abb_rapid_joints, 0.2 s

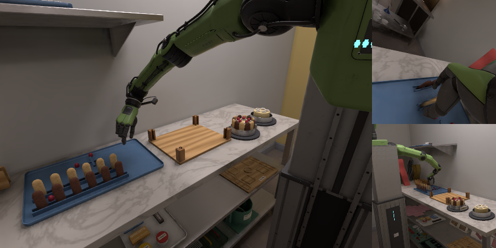R joints -53 70 34 69 39, 122 -684 961, 17 -13 -98, 84 53 8, 34, tips 15 9 125, 15 71 126, 7 44 74, -10 40 66. Torso joints 853. Base. Camera 471 -21 1323, -67 -63 -39, -67 74 -3
MoveAbsJ [-53.3,70.4,33.9,69.4,39.0], vmax, fine, tool0;
g_MoveTo 33.9;
Set_thumb [15.2,8.7,124.7];
Set_index [14.9,71.4,125.5];
Set_middle [6.6,43.8,74.4];
Set_ring [-10.3,39.8,65.9];
Set_torso [853.2];
Set_base [0.0,0.0,0.0];

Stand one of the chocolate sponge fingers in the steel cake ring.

MoveAbsJ [-53.7,72.0,35.3,73.0,28.1], vmax, fine, tool0;
g_MoveTo 23.3;
Set_thumb [15.2,19.2,124.6];
Set_index [14.9,67.3,125.5];
Set_middle [6.5,43.9,74.4];
Set_ring [-10.0,39.8,66.5];
